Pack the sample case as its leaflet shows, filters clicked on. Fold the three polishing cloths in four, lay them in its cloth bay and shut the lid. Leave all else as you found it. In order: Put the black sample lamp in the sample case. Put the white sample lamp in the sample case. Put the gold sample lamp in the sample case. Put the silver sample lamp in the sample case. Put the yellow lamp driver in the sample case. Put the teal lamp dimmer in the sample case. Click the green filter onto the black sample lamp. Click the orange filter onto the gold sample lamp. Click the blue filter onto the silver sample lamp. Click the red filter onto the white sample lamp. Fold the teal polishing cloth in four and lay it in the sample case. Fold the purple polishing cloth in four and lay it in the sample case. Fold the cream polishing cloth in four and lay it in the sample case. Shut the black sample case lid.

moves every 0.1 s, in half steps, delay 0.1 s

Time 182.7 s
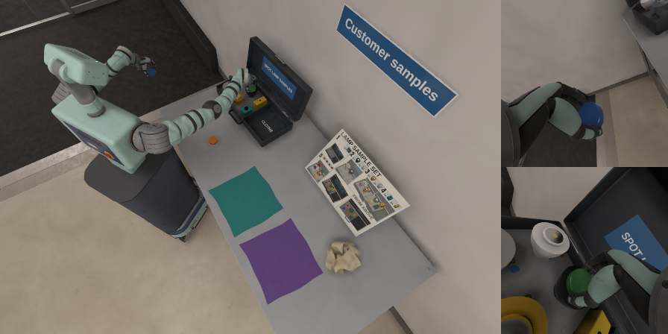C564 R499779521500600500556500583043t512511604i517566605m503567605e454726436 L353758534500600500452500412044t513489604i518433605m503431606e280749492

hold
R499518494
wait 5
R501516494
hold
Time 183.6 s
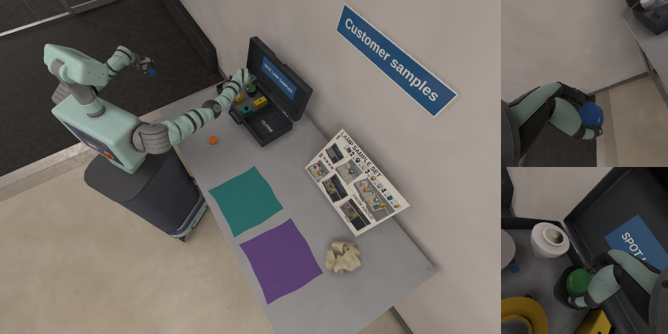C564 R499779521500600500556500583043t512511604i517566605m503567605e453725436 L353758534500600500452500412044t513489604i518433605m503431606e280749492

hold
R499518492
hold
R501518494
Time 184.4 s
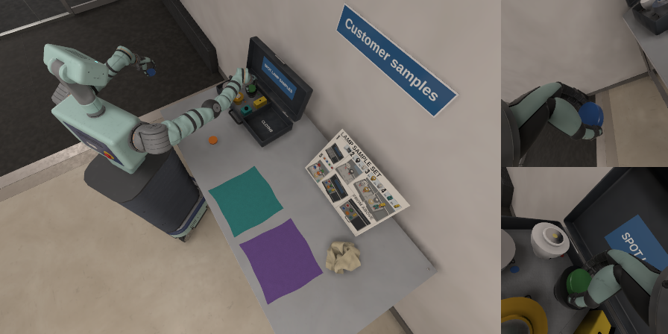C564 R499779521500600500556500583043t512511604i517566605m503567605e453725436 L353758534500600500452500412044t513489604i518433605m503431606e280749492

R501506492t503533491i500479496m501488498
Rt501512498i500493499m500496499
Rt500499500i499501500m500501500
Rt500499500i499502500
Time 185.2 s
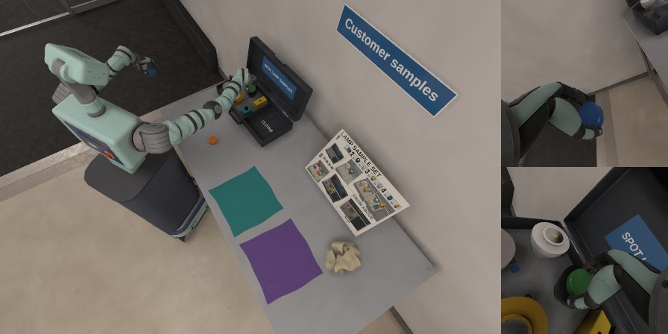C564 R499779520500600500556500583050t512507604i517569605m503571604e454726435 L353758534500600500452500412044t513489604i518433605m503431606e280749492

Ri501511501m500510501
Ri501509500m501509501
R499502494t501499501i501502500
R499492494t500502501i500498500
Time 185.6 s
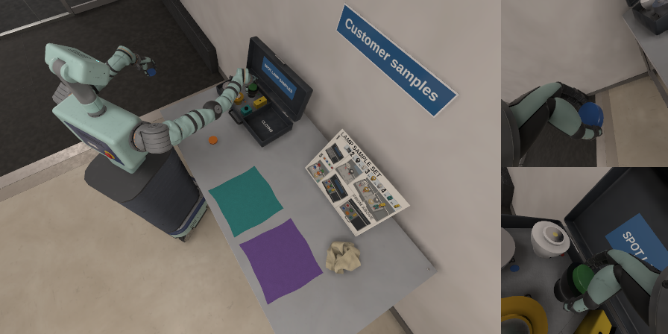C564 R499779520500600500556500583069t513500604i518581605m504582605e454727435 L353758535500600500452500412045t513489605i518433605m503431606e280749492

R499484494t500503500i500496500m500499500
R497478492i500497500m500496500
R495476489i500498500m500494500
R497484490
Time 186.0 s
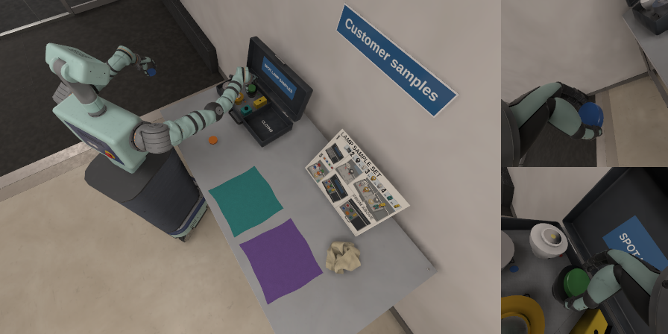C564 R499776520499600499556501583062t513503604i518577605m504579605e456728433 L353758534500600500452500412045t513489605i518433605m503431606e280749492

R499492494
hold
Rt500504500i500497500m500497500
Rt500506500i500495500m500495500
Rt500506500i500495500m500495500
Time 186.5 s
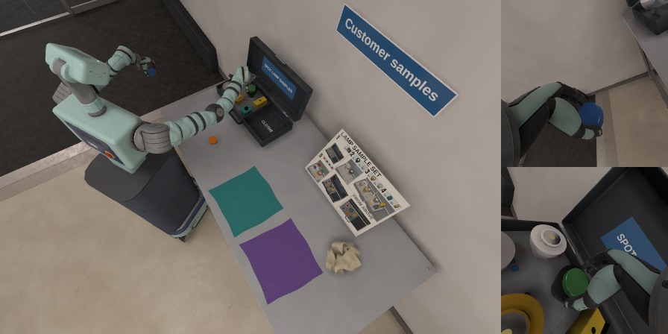C564 R499775519499600499556501583058t513505604i518575605m504575605e456728432 L353758534500600500452500412045t513489605i518433605m503431606e280749492

Rt500505500i500495500m500495500
Rt500505500i500495500m500495500
Rt500505500i500495500m500495500
Ri500495500m500495500
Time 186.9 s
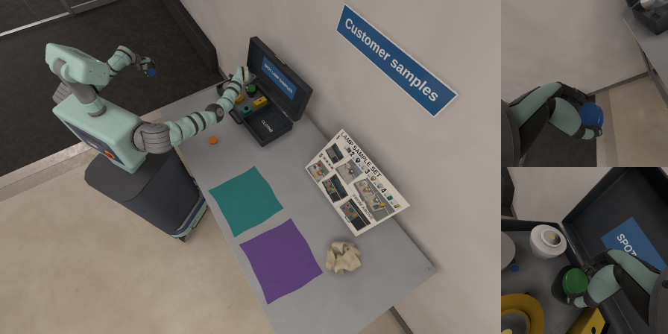C564 R499775519499600499556501583045t513511604i518568605m504569605e456728432 L353758534500600500452500412045t513489605i518433605m503431606e280749492

Rt500504500i500495500m500495500
Rt500504500i500495500m499500500
Ri500495500m500501500
Rt500503500i500499500
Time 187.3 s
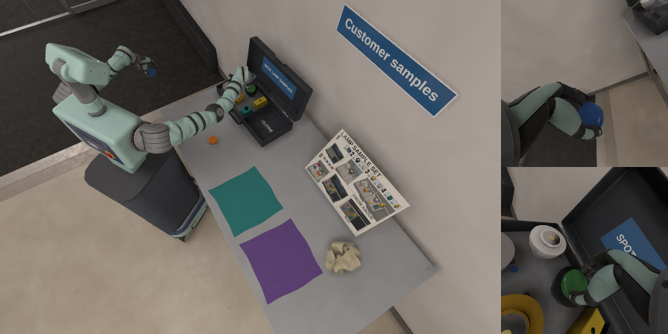C564 R499775519499600500556501583038t513516604i518564605m503567605e456728432 L353758534500600500452500412045t513489605i518433605m503431606e280749492

Rt500503500
Rt500503500
Rt500503500i500499500
Rt500503500i500499500
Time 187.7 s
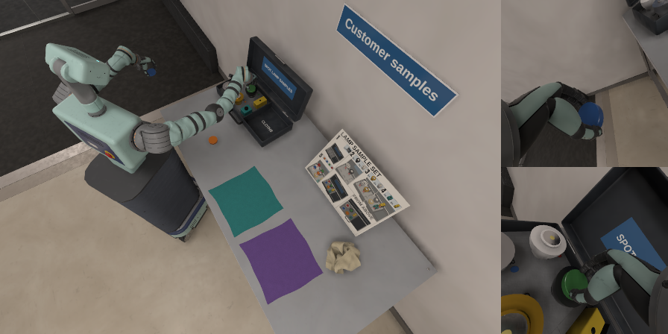C564 R499775519499600500556501583035t513519604i518565606m504568605e456728432 L353758534500600500452500412045t513489605i518433605m503431606e280749492

Rt500503500
Rt500503500
Rt500503500i500499500
Rt500503500
Rt500503500 Lt502483497
Rt500504500
hold
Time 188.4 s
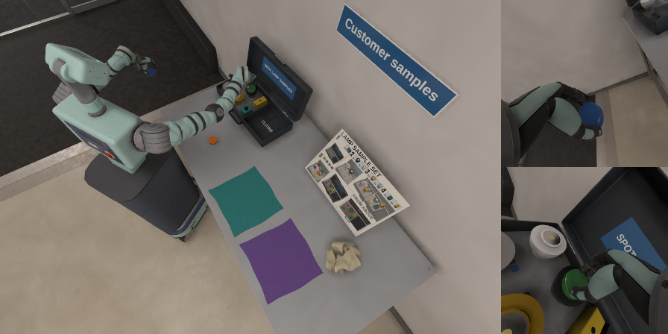C564 R499775519499600499556501583032t513523605i518566606m504568605e456728432 L353758534500600500452500412044t513489605i518433605m503431606e280749492

hold
Rt500503500
Rt500504500
hold
Rt500504500
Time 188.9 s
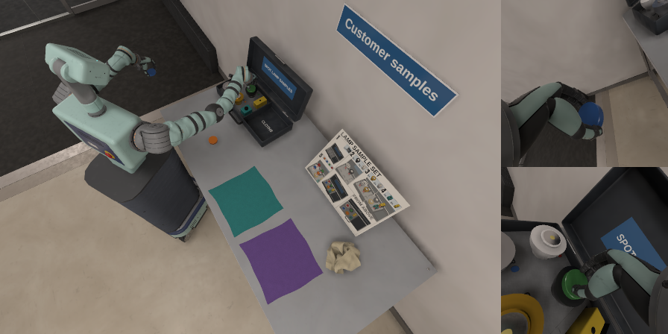C564 R499775519499600499556501583028t513527605i518566606m504568605e456728432 L353758534500600500452500412044t514489604i518433605m503431606e280749492

Rt500504500
hold
Rt499504500
Rt499504500
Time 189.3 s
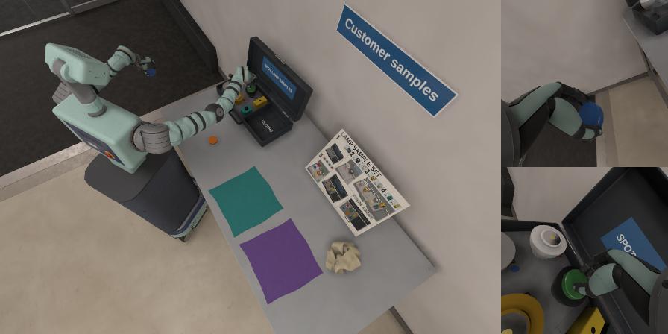C564 R499775519499600499556501583024t513531605i518566606m504568605e456728433 L353758534500600500452500412044t514489604i518433605m503431606e280749492

Rt500504500
Rt500505500
Rt502519491i499485497m500492498
Rt506536475i499471491m500484496
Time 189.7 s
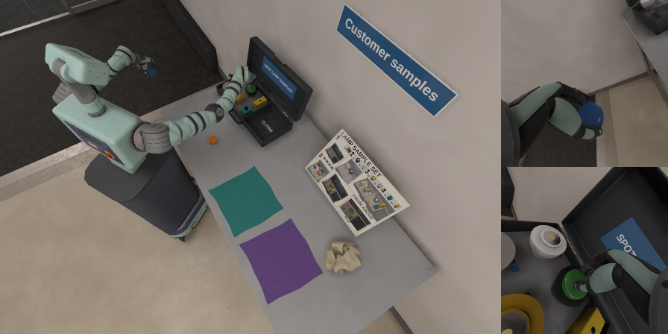C564 R499775519499600499556501583019t513536605i518566606m504568606e456728433 L353758534500600500452500412044t514489604i518433605m503431606e280749492

Rt505529479i499474492m500486496
Rt502513490i500482494m500493498
Lt500483497
Ri499482494
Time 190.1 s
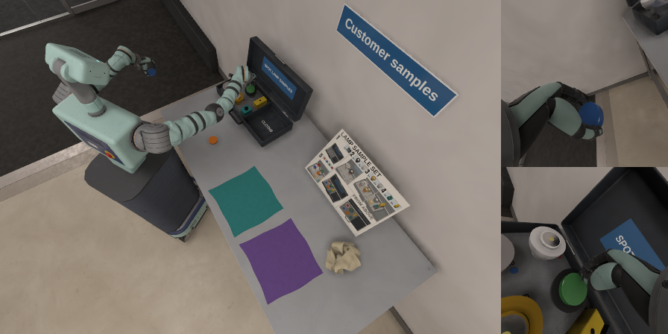C564 R499774520500600500556500583000t514553596i518557604m504559603e456728432 L353758534500600500452500412044t514489604i518433605m503431606e280749492

Rt503512491
R498498496500500500500t504512490i499482494m500496499
Rt504513489m500495499
R500498496t505514488i499482493
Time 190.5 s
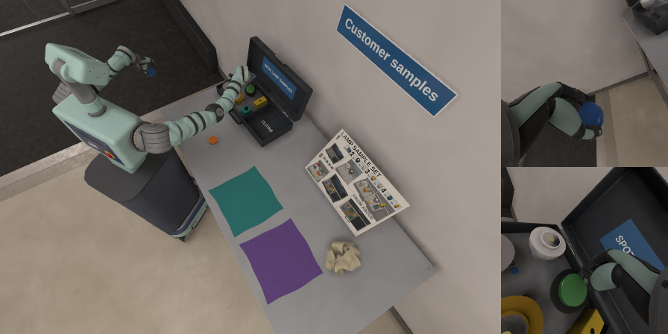C564 R499774520500600500556500583000t513553596i518555604m503557603e456728432 L353758534500600500452500412044t513489604i518433605m503431606e280749492

Rt505514488i498482493m500496499
Rt505512489i499485494
Rt505511490i500487495
Rt503505495i500492498m501500500
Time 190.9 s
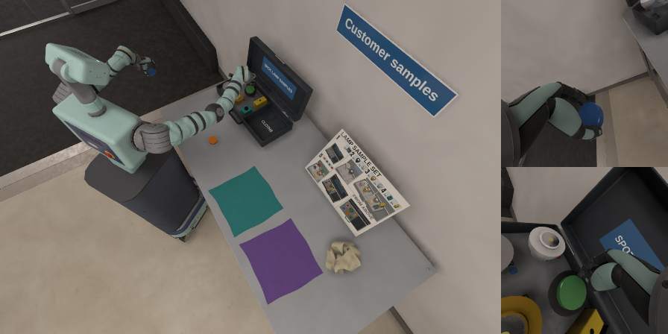C564 R499774520500600500556500583000t512556593i519550602m503555603e456728432 L353758534500600500452500412044t513489604i518433605m503431606e280749492

Rt499478511i499511505m500501503
Rt499478511m500500503
Rm500498502
Rt500490503i500499500m500499499
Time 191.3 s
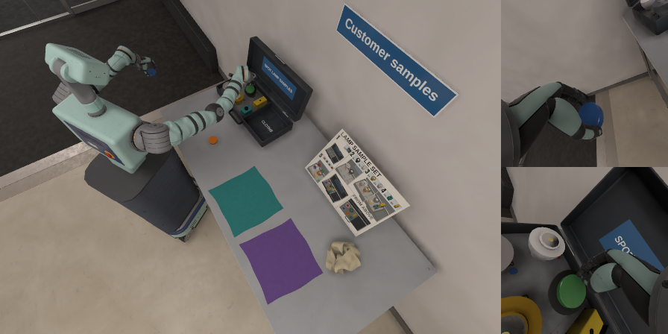C564 R499774520500600500556500583003t512541601i519556606m503558606e456728433 L353758534500600500452500412044t513489604i518433605m503431606e280749492

Rt503518490i499483494m501490496
Rt507536473i498470485m501483492
Rt509540463i498467479m501481490
Rt507528475i499475485m500488494
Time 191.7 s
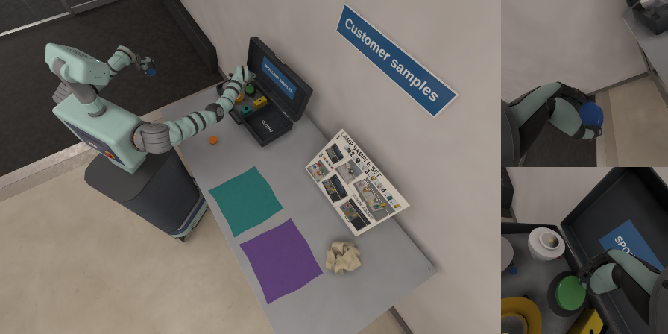C564 R499774520500600500556500583000t512549597i518546603m504550603e456728433 L353758534500600500452500412044t513489604i518433605m503431606e280749492

Rt505519484i500484492m500491496
Rt499480509i502516507m500502503
Rt500482509m501500503
Rm501499502
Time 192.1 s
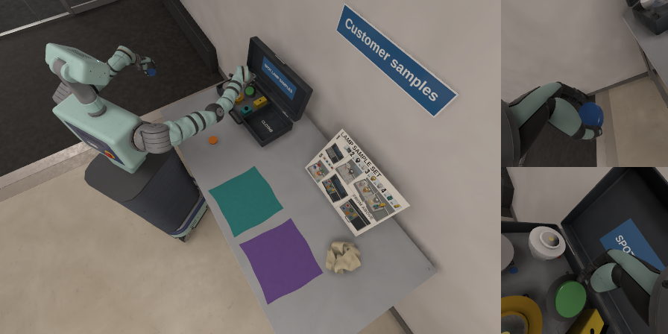C564 R499774520500600500556500583000t511550596i517544602m502550604e456728432 L353758534500600500452500412044t513489604i518433605m503431606e280749492

Rt499485506i502509503m501497501
Rm500495500
Rt499496501m500495500
Rt500497502i499500500m500496501
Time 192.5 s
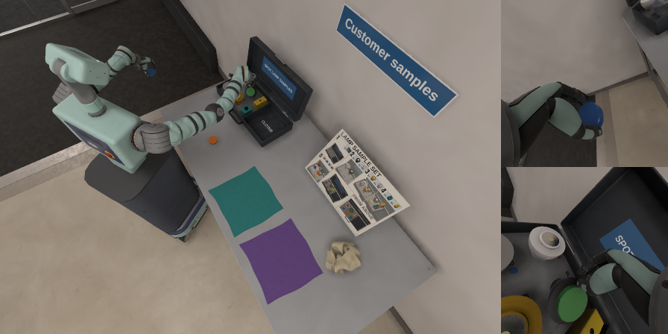C564 R499774520500600500556500583001t511537602i520556606m503545605e456728433 L353758534500600500452500412044t513489604i518433605m503431606e280749492

Rt500496501i499495499m501500500
Rt503519490i498479493m501493496
Rt506536472i498467483m501486490
R496498496t506536470i497471482m501485490
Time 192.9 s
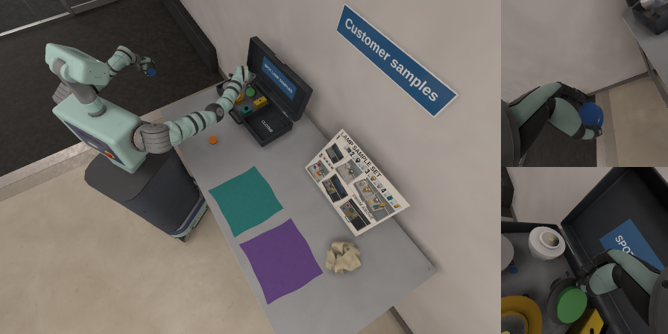C564 R499774520500600500556500583000t513541601i519546604m504543604e456728433 L353758534500600500452500412044t513489604i518433605m503431606e280749492

R495496493t504525480i498482489m500488493
R491498487t499488505i501509504m500500502
R490500485t499488506
R490502485t498487504i502508504m500502501
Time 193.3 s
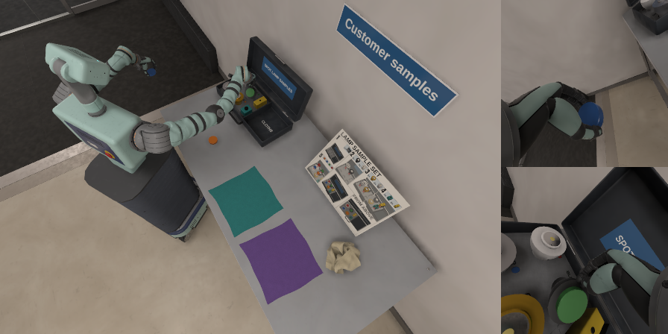C564 R497774519500600500556500583000t512544599i518545604m503541605e457731430 L353758534500600500452500412044t513489604i518433605m503431606e280749492

R491508487t498491502i501504502m500501500
R495510491
R497512494t499498500i500501500m500497498
Rt500499501
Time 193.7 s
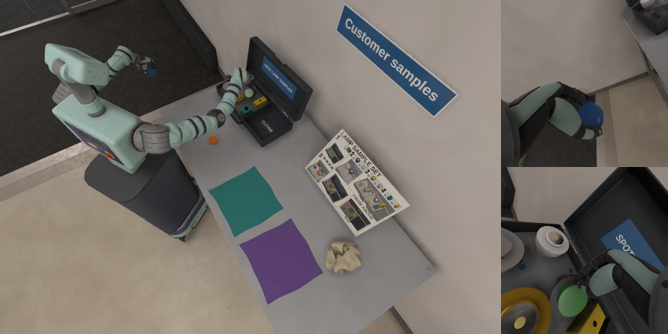C564 R496774517500600501556500583000t512539600i519545605m503544606e457733428 L353758534500600500452500412044t513489604i518433605m503431606e280749492

hold
Rt501500501
Ri500502500
Rt501500501
R500510496
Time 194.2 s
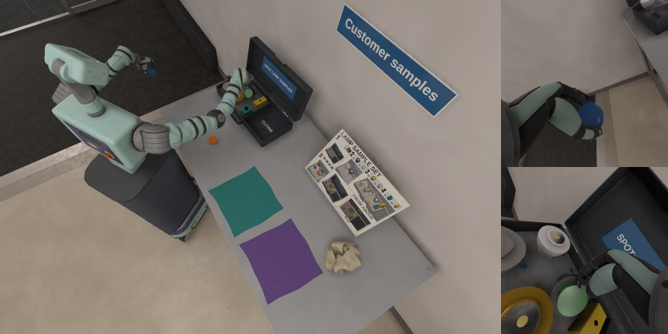C564 R496775517500600500556500583000t512539601i518545604m503544605e457733428 L353758534500600500452500412044t513489604i518433605m503431606e280749492

R500516496
R500520496t501500502i499502501
R502522496
R503524494
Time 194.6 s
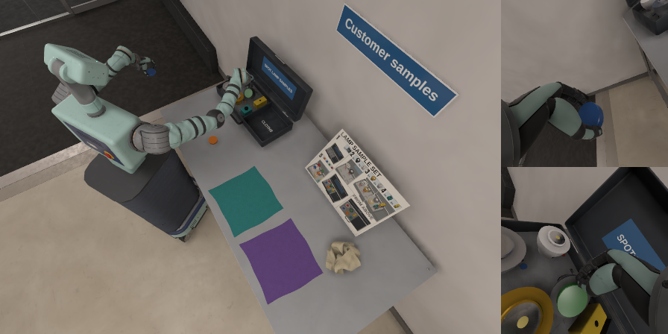C564 R496775517500600501556499583000t512541601i518545604m503544604e457733429 L353758534500600500452501412044t513489604i518433605m503431606e280749492

R503526494
R505528494
hold
hold
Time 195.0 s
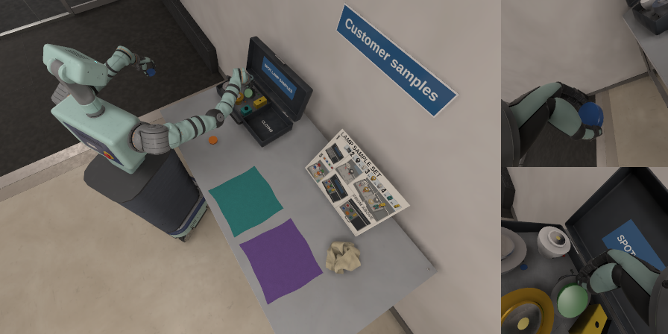C564 R495775517501600501556499583000t512541602i518545604m503543604e457733429 L353758534500600500452501412044t513489604i518433605m503431606e280749492

hold
R505530492
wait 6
R503526492
R503520492
R505512494
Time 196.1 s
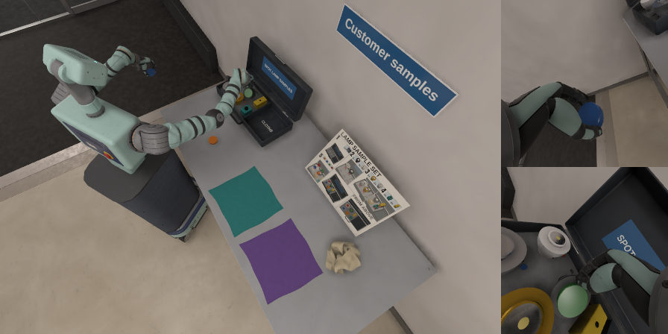C564 R495775517500600501556499583000t512541602i518545604m503543604e457733428 L353758534500600500452500412044t513489604i518433605m503431606e280749492

R503504494
R503496494
R503486494t502499500
R500478496t502500500i500499500m501497499
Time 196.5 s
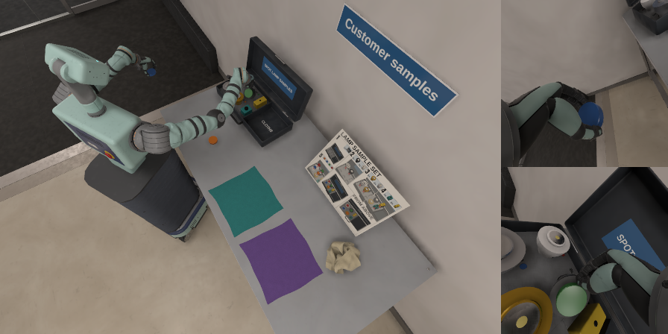C564 R496774517500600500556500583000t512540602i518547605m503543605e457733428 L353758535500600500452500412044t513489604i518433605m503431606e280749492

R498476498t502502499i500497499m501497499
R498480496t501503499i500496499m500497499
R498488496t501504498i499496498m500496498
Rt501505498i499495498
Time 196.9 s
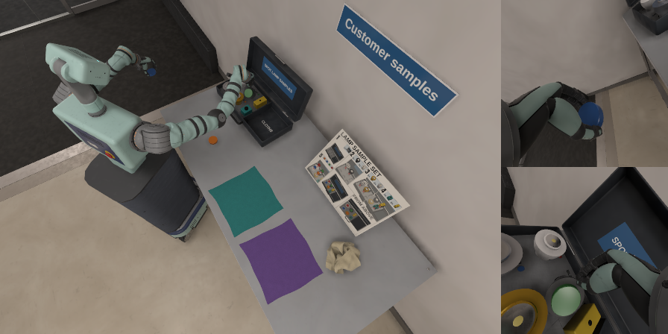C564 R496770517500600500556500583000t512540602i518547605m503542605e458732428 L353758534500600500452500412044t513489604i518433605m503431606e280749492

Rt502506498i499495498
R498496498
R498492496502498498500t501501500i500497499m500500499
R497486494502496496500t500492501i500501500m500505500
R495480491505494494500t500482502i500509501m500513501
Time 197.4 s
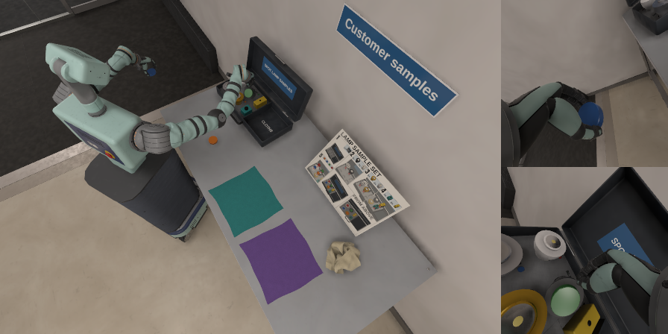C564 R496770517501600501555499583000t512540602i518547605m503543605e459733427 L353758534500600500452500412044t513489604i518433605m503431606e280749492

R495476489505492494500t500489502i500503501m500506501
R495480487507490493500t500488501i500507500m500508500
R493484487507488491500t500496500i500502500m500503500
R493492487507488491500t501492500i500508500m500508500
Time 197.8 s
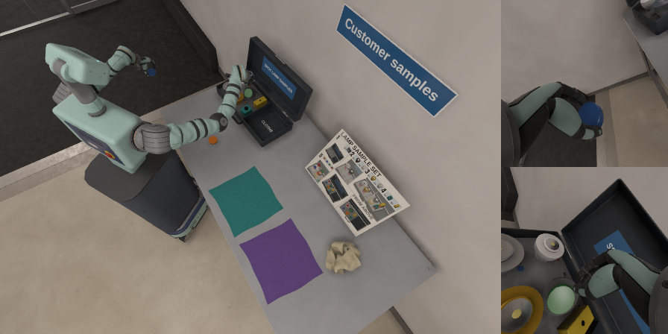C564 R495766515506600505549492587014t512526604i518553605m503553605e461736422 L353758534500600500452500412044t513489604i518433605m503431606e280749492

R493496487509488491500t501497500i500502500m500503500
R494498485509488491500t500493500i500507500m500507500
R492498485507488491500t500497500i500502500m500503500
R492498485507488491500t500492500i500508500m500508500
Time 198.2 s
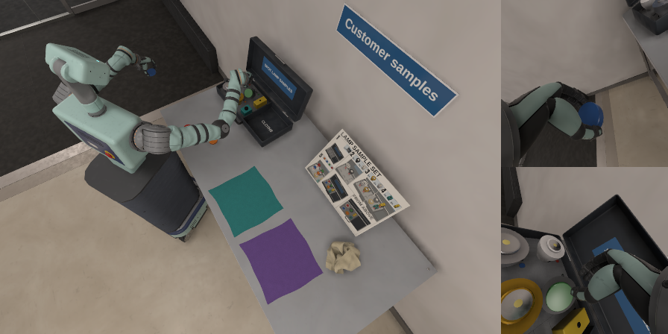C564 R494765513512598512540484590026t513520604i518559605m503559605e462740415 L353758534500600500452500412044t513489604i518433605m503431606e280749492

R494498483509488491500t500497500i500503500m500502500
R494500483509486491500t500493500i500507500m500507500
R494500483507486491500t500497500i500502500m500502500
R494500485507488491500t500492500i500507500m500507500
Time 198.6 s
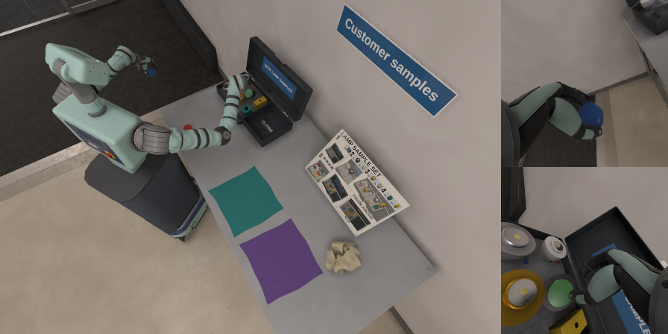C564 R493765510518596520530476592038t512514604i518565605m503565605e464744408 L353758534500600500452500412044t513489604i518433605m503431606e280749492

R493500487509488491500t500497500i500502500m500502500
R496500485509488491500t500493500i500507500m500507500 L498496498
R496498485507488491500t500498500i500502500m500502500
R495498489507488489500t500493500i500507500m500507500
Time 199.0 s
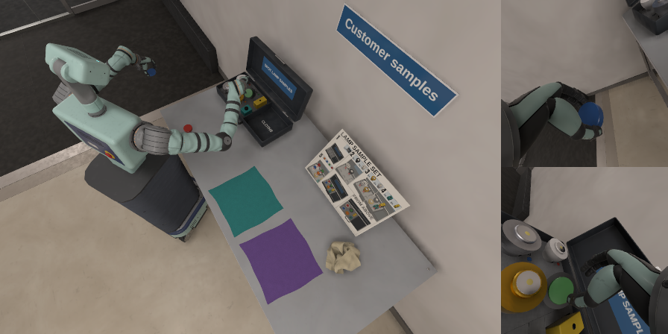C564 R492766507523593527519468593050t512508604i518570606m503571606e465746402 L353758534500600500452500412044t513489604i518433605m503431606e280749492

R495500489509488489500t500498500i500502500m500502500
R495500491509488491500t500493500i500507500m500507500
R497500492507488491500t500497500i500502500m500502500
R499500494507486491500t500492500i500507500m500507500
